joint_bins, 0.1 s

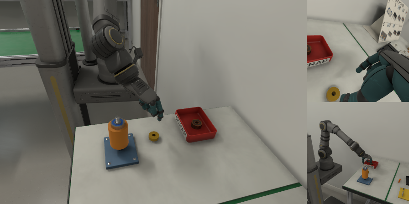R joints 77 4 -11 117 48 42 -59, 182 -391 116, 20 14 -97, 57 -82 0, 33, tips 13 9 104, 13 71 105, 5 37 62. Torso joints 451. Camera 116 -794 467, 14 78 -61, 99 -14 4

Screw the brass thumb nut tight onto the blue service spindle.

127 131 131 133 134 119 108 103 128 128 128 128 128 128 128 128 128 128
